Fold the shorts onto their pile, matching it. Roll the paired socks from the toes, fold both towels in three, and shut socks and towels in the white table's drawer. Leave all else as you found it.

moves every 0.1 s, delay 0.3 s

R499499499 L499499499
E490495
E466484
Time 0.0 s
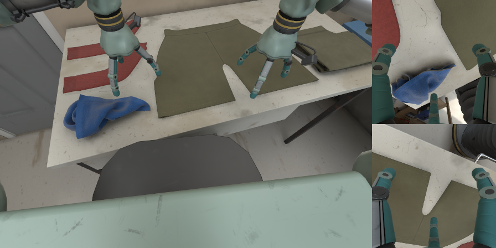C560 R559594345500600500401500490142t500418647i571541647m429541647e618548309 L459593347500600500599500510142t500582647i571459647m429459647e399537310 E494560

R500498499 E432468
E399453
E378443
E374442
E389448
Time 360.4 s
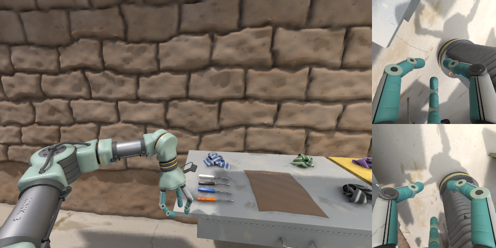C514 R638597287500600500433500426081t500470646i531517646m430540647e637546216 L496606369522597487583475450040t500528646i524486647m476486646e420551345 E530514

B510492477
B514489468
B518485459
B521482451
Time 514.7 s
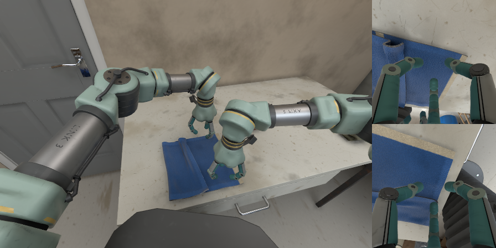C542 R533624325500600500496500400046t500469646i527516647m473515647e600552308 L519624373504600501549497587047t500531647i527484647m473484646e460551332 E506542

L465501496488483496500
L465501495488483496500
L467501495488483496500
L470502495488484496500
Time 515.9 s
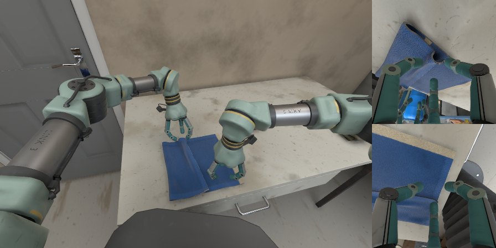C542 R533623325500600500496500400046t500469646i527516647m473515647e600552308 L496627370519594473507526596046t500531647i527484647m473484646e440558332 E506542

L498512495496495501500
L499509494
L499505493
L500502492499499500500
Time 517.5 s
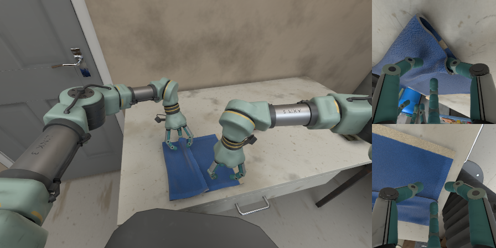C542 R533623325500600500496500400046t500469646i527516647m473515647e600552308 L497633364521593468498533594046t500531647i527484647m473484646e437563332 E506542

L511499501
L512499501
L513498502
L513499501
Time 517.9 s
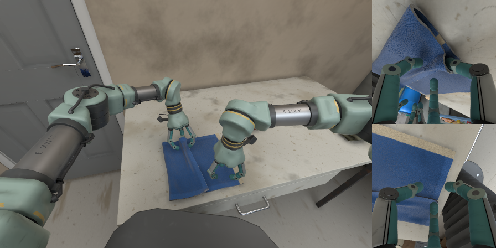C542 R533624325500600500496500400046t500469646i527516647m473515647e600552308 L500633364521592468498533594046t500531647i527484647m473484646e439563332 E506542

L513499501
L512499501
L512498501
L511498502
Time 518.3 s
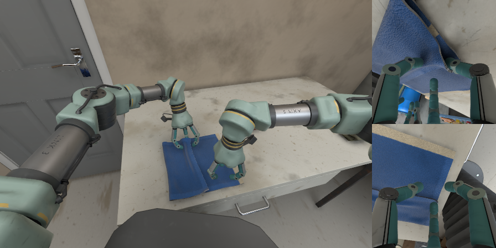C542 R533624325500600500496500400046t500469646i527516647m473515647e600552308 L504633365521592468498533594046t500531647i527484647m473484646e445563333 E506542

L512498503
L511498503
L511497504
L511497503501500500500
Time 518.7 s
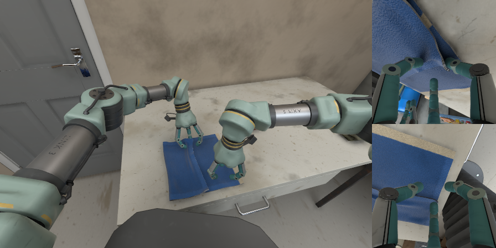C542 R533623325500600500496500400046t500469646i527516647m473515647e600552308 L508633366521592468498533594047t500531647i527484647m473484646e450563332 E506542

L512495504502502500500
L512494504504504501500
L513491504507507501500
L513489504510510501500
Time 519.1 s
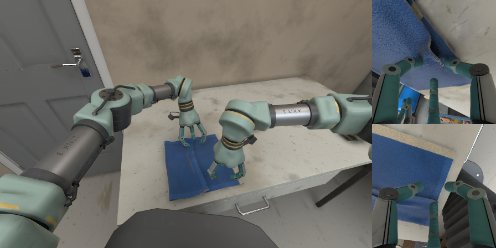C542 R533624325500600500496500400046t500469646i527516647m473515647e600552308 L511633368521593468499533595047t500531647i527484647m473484646e455564332 E506542

L514486504513513501500
L513485503515515501500
L512485503516516501500
L511485503515516500500
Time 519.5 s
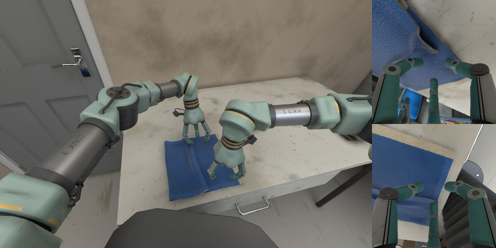C542 R533624325500600500496500400046t500469646i527516647m473515647e600552308 L516630370517595475507524597047t500531647i527484647m473484646e460561332 E506542

L509487502513514500500
L507489501511511500500
L504492500
L502495499504504500500
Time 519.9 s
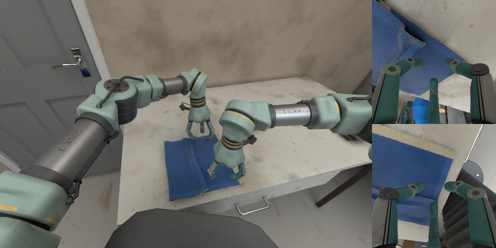C542 R533623325500600500496500400046t500469646i527516647m473515647e600552308 L519626372513598488524509597047t500531647i527484647m473484646e459556332 E506542

hold
hold
hold
B502496500
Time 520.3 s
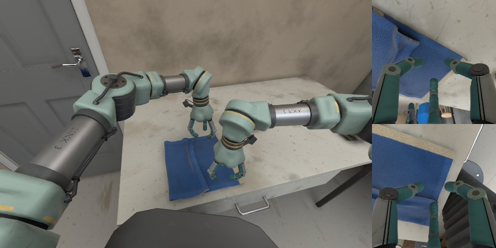C542 R533624325500600500496500400046t500469646i527516647m473515647e600552308 L521625372513599493529503596047t500531647i527484647m473484646e459554332 E506542

B506485500
B510471501
R504500500 B512465501
L506500499 B511470501
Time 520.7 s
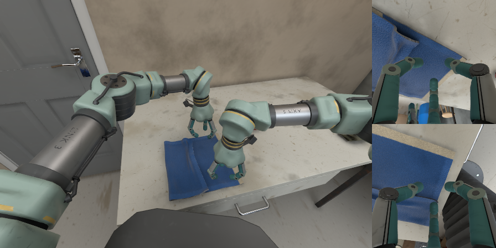C542 R534623325500600500496500400046t500469646i527516647m473515647e602552309 L522624372513599493530502595047t500531647i527484647m473484646e461554332 E506542

hold
hold
hold
hold
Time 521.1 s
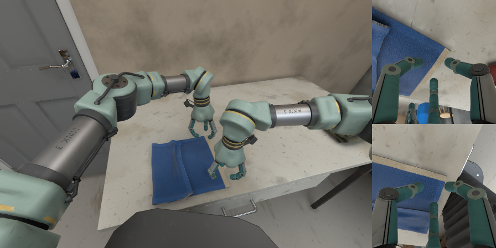C542 R531624324499600500496500400046t500469646i527516647m473515647e596552308 L519625372511599493530503595046t500531647i527484647m473484646e455554331 E506542

hold
hold
hold
hold
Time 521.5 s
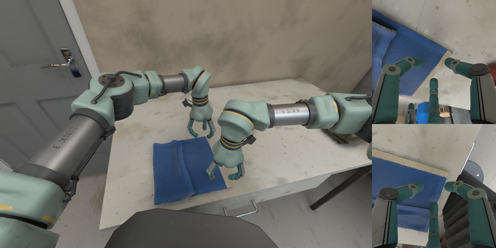C542 R533623325500600500496500400046t500469646i527516647m473515647e601552309 L521624372513599493530502595046t500531647i527484647m473484646e460554332 E506542

hold
hold
hold
hold
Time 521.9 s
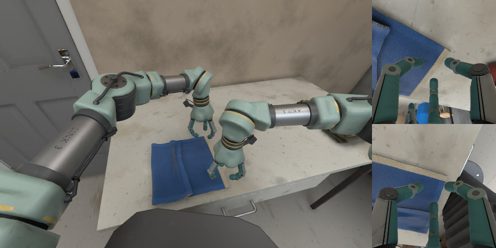C542 R533624325500600500496500400046t500469646i527516647m473515647e600552308 L521625372512599493530503595046t500531647i527484647m473484646e459554332 E506542

hold
R500501499t500502500i497498499m503498499 L500501499501502501500t500498500i497502499m502502500
R499504498t500509498i488493496m512493496 L500504499501503501500t500491497i488508495m511507496
R498508498t500502500i496497499m504498499 L500507499502506502500t500497499i495503498m504502499
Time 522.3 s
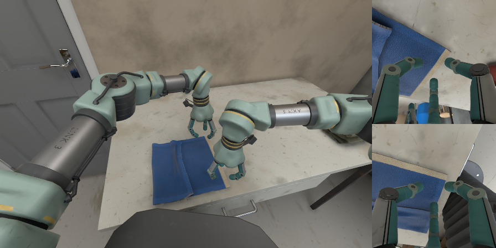C542 R533623325500600500496500400046t500469646i527516647m473515647e600552308 L521625372513599493530503595046t500531647i527484647m473484646e459554332 E506542

R498512498t500509497i488493496m512493496 L501510499502507503500t500490497i488507496m512507496
R498514498t500497501i505503502m495503502 L502512499503509504500t500503502i505497503m496497503
R499516498 L502513499503510505500m495497502
R499516498 L502514499504511505500
